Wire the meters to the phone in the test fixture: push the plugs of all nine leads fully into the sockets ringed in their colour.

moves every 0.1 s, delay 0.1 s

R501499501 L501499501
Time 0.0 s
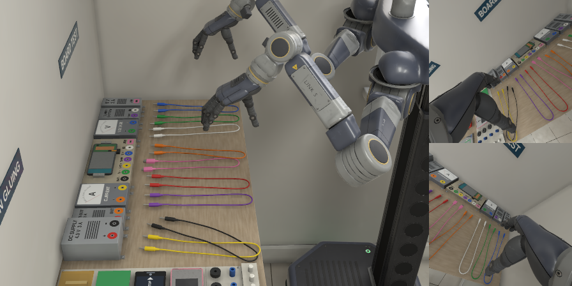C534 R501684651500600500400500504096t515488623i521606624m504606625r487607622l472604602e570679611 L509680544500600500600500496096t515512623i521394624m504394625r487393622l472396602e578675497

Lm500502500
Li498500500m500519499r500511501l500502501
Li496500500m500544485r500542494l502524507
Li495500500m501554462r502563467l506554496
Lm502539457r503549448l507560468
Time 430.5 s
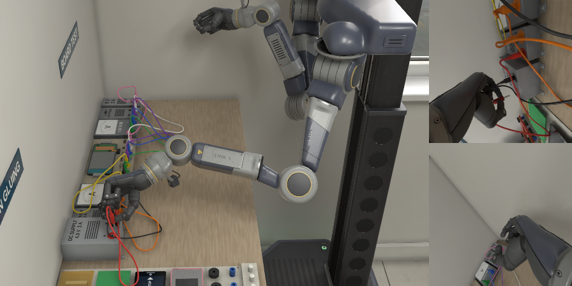C534 R484668666412542479477500597010t518529607i518565608m507543574r490540566l479539559e568715626 L437727505474545415595495469000t516465607i518445609m506455562r490456556l478458551e550713526

L501508501
L501506500i501508495
L496502498
L491499495
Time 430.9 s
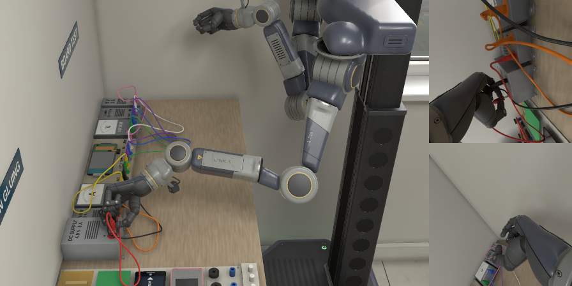C534 R484668666412542479477500597010t518529607i518565608m507543574r490540566l479539559e568715626 L437731505474545415595495469000t516465607i519445609m506455562r490456556l478458551e550713526

L489498493
L489499493
L489499493
L490498494
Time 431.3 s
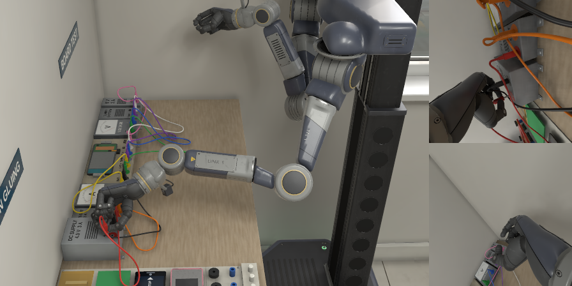C534 R484668666412542479477500597010t518529607i518565608m507543574r490540566l479539559e568715626 L432731502474546415595495469000t516465607i518445609m506455562r490456556l478458551e545710525

L494498496
hold
L506498504
L513495508
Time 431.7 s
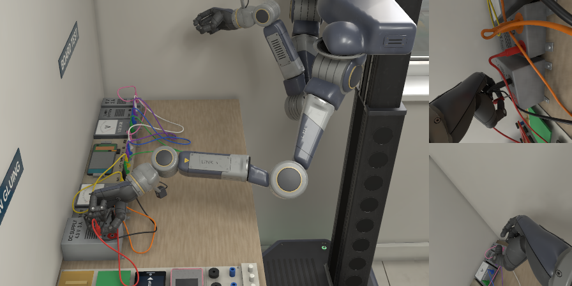C534 R484668666412542479477500597010t518529607i518565608m507543574r490540566l479539559e568715626 L429731501474546415595495469000t516465607i518445609m506455562r490456556l478458551e543709525

L515492510
L514491509
L510493506
L506495504
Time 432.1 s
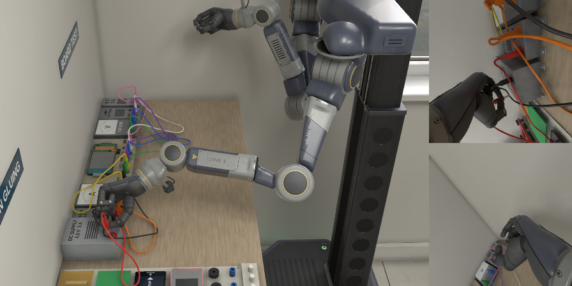C534 R484668666412542479477500597010t518529607i518565608m507543574r490540566l479539559e568715626 L435728504474545415595495468000t517465607i518445609m506455562r490456556l478458551e548712525

L503497503
hold
hold
hold
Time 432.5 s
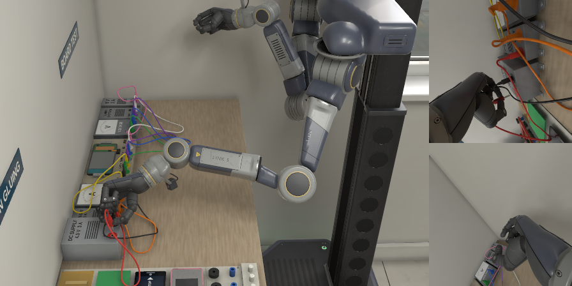C534 R484669666412542479477500597010t518529607i518565608m507543574r490540566l479539559e568715626 L436727505474546415595495469000t517465607i518445609m506455562r490456556l478458551e549712525

L501503500495500504500
L501508501491500507500
L501509502491501506500i502509494
L501505502494501504500i502509495
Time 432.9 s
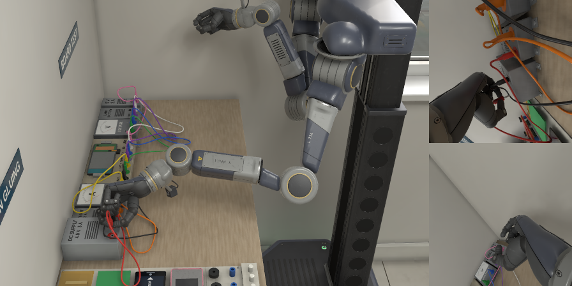C534 R484668666412542479477500597010t518529607i518565608m507543574r490540566l479539559e568715626 L436729504472537411595498469000t517465607i518445609m506455562r490456556l478458551e551715528

L501504501497500503500
L501504501
L502502502
L503501503
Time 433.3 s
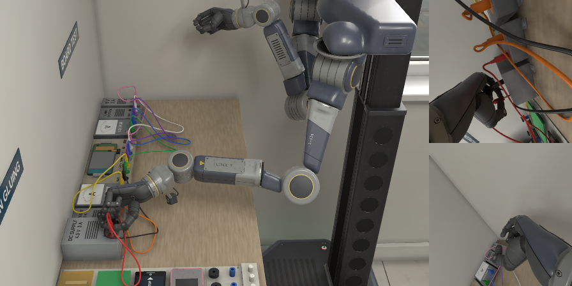C534 R484668666412542479477500597010t518529607i518565608m507543574r490540566l479539559e568715626 L436731504470532410595500469000t517465607i519445609m506455562r490456556l478458551e552717530

L501501501
L500501498
L500501500t502491496i502510494
L502501502t502492497i501509495
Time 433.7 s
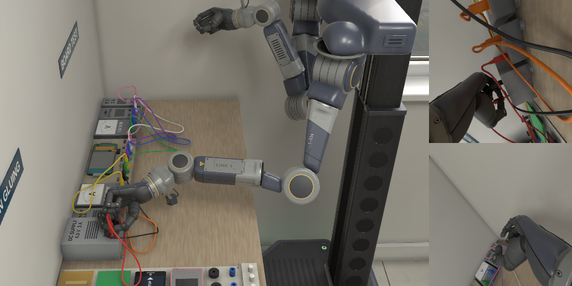C534 R484668666412542479477500597010t518529607i518565608m507543574r490540566l479539559e568715626 L436732504470532410595500468000t517465607i520445610m506455562r490456556l478458551e552717530

L502502502t502491495i500510493
L502502501t502490495i499512492
Lt502488494i500513491
Lt503487493i501514490
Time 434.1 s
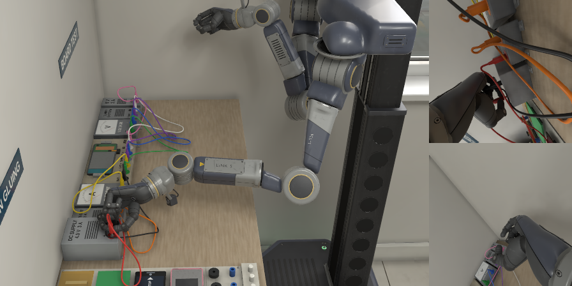C534 R484668666412542479477500597010t518529607i518565608m507543574r490540566l479539559e568715626 L436732505470532410595500469000t516464607i519445610m506455562r490456556l478458551e552717531

Lt503485492i503515490
Li503516489
Lt504482489i504518487l501500500
L502501501499500500500t505477484i505523481m500500501
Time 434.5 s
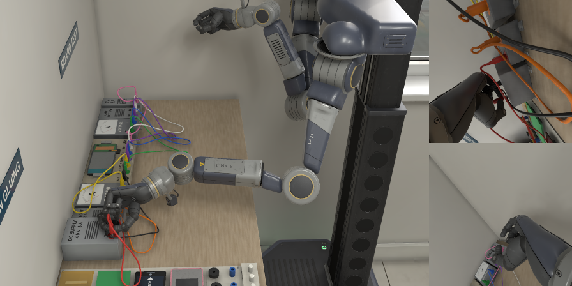C534 R484669666412542479477500597010t518529607i518565608m507543574r490540566l479539559e568715626 L436732505470532410595500469000t516464607i519445610m506455562r490456556l478458551e552717531

L502502501498500501500t505476483i505524480
L502505501e501500499
L502508501
L502511500
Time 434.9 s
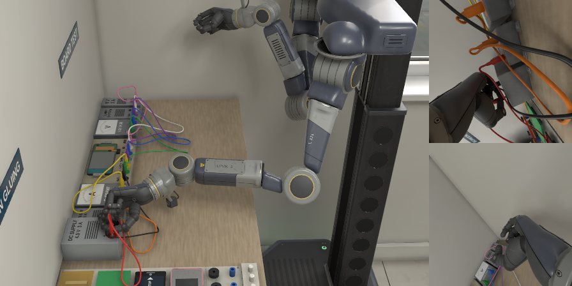C534 R484668666412542479477500597010t518529607i518565608m507543574r490540566l479539559e568715626 L436733505470530410595501469000t516464606i519445610m506455563r490456556l478458551e553717531

L502511500
L503513500500500499500
L503516500
L503518500
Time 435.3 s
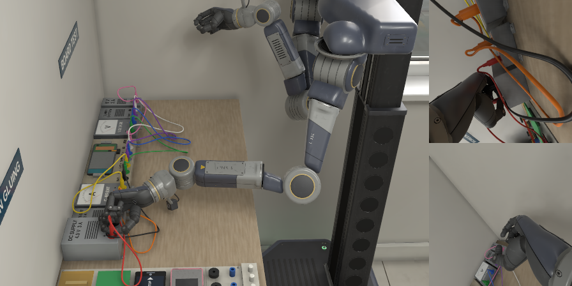C534 R485668667412542479477500597010t518529607i518565608m507543574r490540566l479539559e568715626 L436735505469530410595502468000t515463606i519444610m506455563r490456556l478458551e553717531

L503519500
hold
L503517500
L502511500
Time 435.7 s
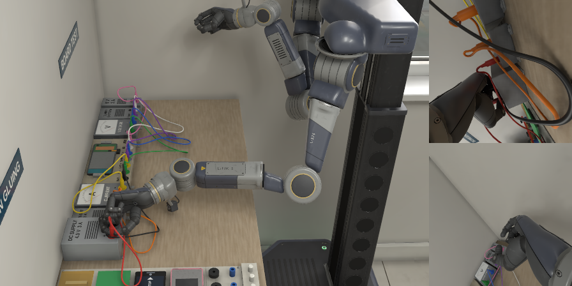C534 R485668667412542479477500597010t518529607i518565608m507543574r490540566l479539559e568715626 L436735505469530410595503468000t515463606i518444610m506455563r490456556l478458551e553718531

L501505501
L501504501
hold
hold
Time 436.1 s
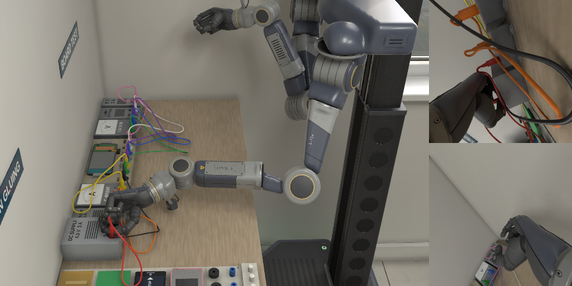C534 R484668666412542479477500597010t518529607i518565608m507543574r490540566l479539559e568715626 L436735505470531410595501468000t515464606i518445610m506455563r490456556l478458551e553718531

hold
Lt504482489i504518486m500501502r500501502l500501501
Lt503495497i501504494m500501506r500502506l501502506
Lt502505500i499493498m500501505l501502505
L501505501t502507501i499491499m500501508l500501503
Lt502508502i499491500r500500502l500500502
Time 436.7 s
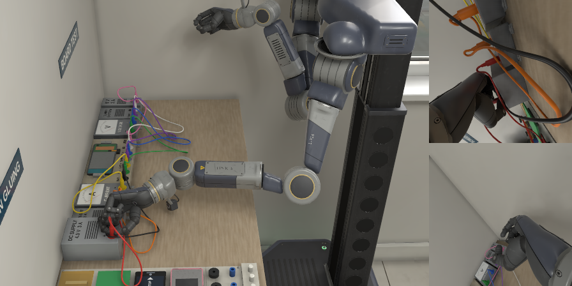C534 R484668666412542479477500597010t518529607i518565608m507543574r490540566l479539559e568714626 L436735504470531410595501469002t517465606i518442607m506456569r490458561l479461556e553718531

Lt501505501i499492501r500500502
Lt501504500i499493501l500500502
L500503502501500499500i499495501r500500502l500500502
L500498500506500497500t501501500i500497501r500501503
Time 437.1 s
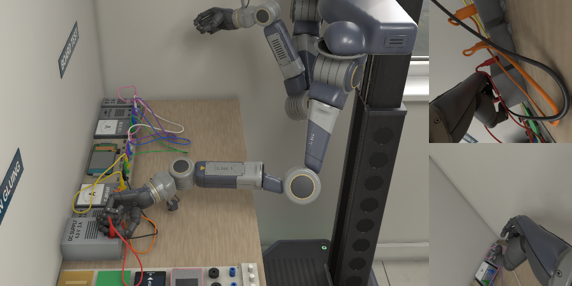C534 R484668666412542479477500597010t518529607i518565608m507543574r490540566l479539559e568714626 L436735504470531410595501469009t517471606i518436607m506457574r490458563l478461558e553718531

L500493498512500495500t501495499i501504500m500500499r500501501l501500500
L500490498513500495500t501489496i502510497m500500497r500500498l501500498
L501489498510500496500t501489496i502511496m500500497
L501492500505501498500t500504502i499497502m500500502r500501501l500500502
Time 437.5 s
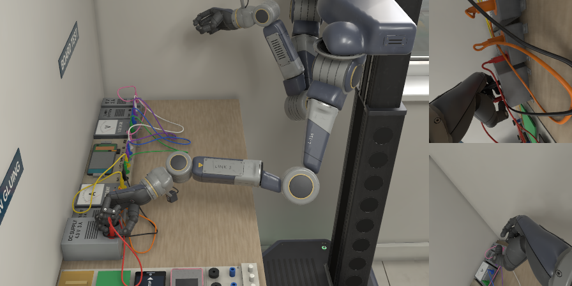C534 R484669666412542479477500597010t518529607i518565608m507543574r490540566l479539559e568714626 L436734504473547416595500469001t518465604i519441605m506457572r490459564l479461558e551714527

Lt499507503i498494503r500500502l500500502
Lt498508503i498493503r500500502l500500502
Lt499503501i499498501r500500501
Lt500500499
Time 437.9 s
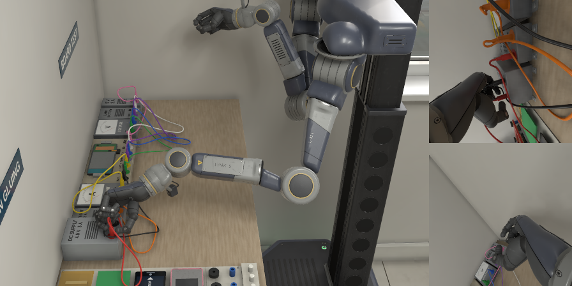C534 R484668666412542479477500597010t518529607i518565608m507543574r490540566l479539559e568714626 L436733504472550418595500468009t518471607i517436608m507457574r490459565l479461559e551714526

Li500501499
L501500501
Lt500499500
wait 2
Lt500496500i501505500
hold
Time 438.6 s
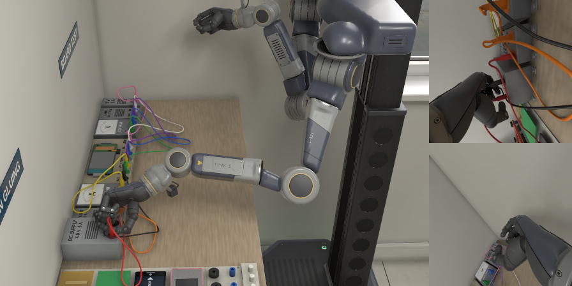C534 R484668666412542479477500597010t518529607i518565608m507543574r490540566l479539559e568714626 L436733504472550418595500468008t518470606i518436608m507457574r490460566l479461560e551714526

Lt500496500i501505500
Li500505500
Lt500498500i500505500
Lt500501499i500502499
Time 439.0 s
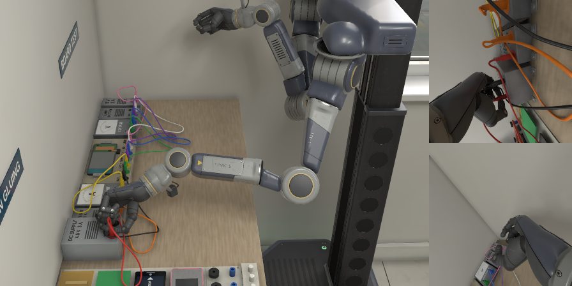C534 R484668666412542479477500597010t518529607i518565608m507543574r490540566l479539559e568714626 L436733504472550418595500468001t517466607i518442608m507457574r490460566l479461560e551714526

Lt501498498i501504497m500500498r500500499l500500499
Lt500495497i501506496m500500497r500500497l501500497
Lt500493497i501507496m500500497
Li501507497m500500497r500500497l501500497
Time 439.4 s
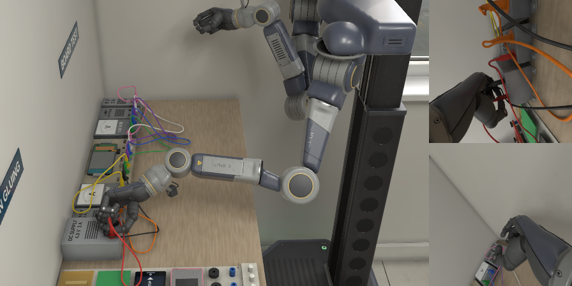C534 R484668666412542479477500597010t518529607i518565608m507543574r490540566l479539559e568714626 L436733504472550418595500468000t518465605i519443607m507457572r490460564l479461558e551714526

Lm500500497r500500497
Lm500500497l500500498
Li501507497m500500497r499500497l500500498
L501500500t501488494i502512493m500500497l500499498
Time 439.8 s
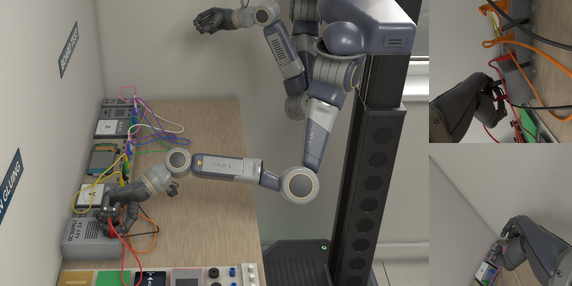C534 R484668666412542479477500597010t518529607i518565608m507543574r490540566l479539559e568714626 L436733504472550418595500468000t518465606i519444607m507457568r491460561l479461555e551714526

L501501501498500499500t502480488i504519487r500499498
L502504501t503478486i503522484m500499498r500499498l500499498
L503508501t503478486m500499498
L503509500m500499498r500499498
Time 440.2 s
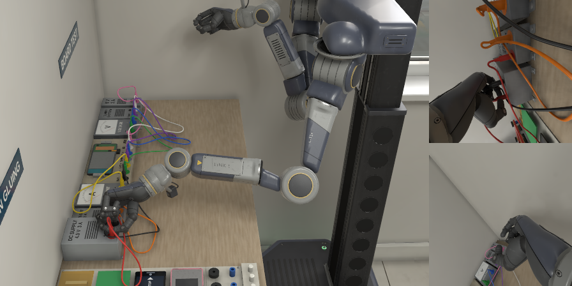C534 R484668666412542479477500597010t518529607i518565608m507543574r490540566l479539559e568714626 L436733504472548417595499468000t517464605i519444608m507456565r490459558l479460552e550714527

L503512499t504478486m500499498l500499499
L503514499i505523483r500499499
L503517499
L503518499
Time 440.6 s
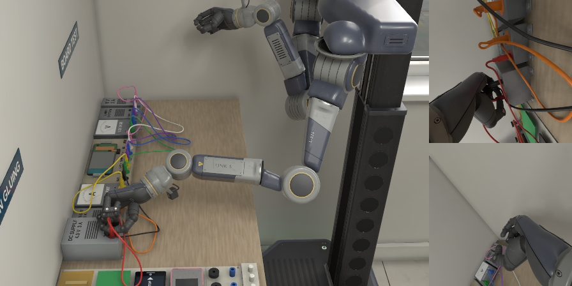C534 R485668667412542479477500597010t518529607i518565608m507543574r490540566l479539559e568715626 L436734504471547417595500467000t515463605i518443608m507455563r490458556l478458551e551714527

hold
L502513499501499497500
L501505500
L500502500
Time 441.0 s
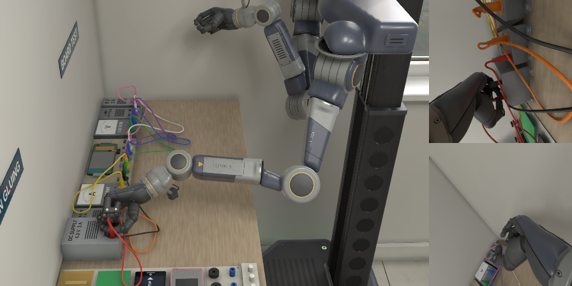C534 R485669667412542479477500597010t518529607i518565608m507543574r490540566l479539559e568715626 L436734504472548417595499468000t514463605i518443608m507455563r490458556l478458551e551714527

hold
hold
hold
L501502500t505480488i505521485m500500501
L501500501t504490495i502510493m500501505r500501502l500500502
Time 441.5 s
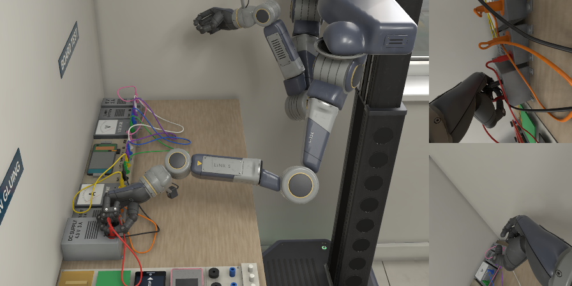C534 R484668666412542479477500597010t518529607i518565608m507543574r490540566l479539559e568714626 L436734504473548417595498468000t515463605i518444608m507455563r490458556l478458551e550714527

L503497506t503503500i500497498m500501506r500502507l501503505
L505492513t502508502i499491500m500502506r500501505l500502504e500499499
L505483516t501509502i499491499m500500503l500501503
L505477513t500506501m500500502r500500502l500500502
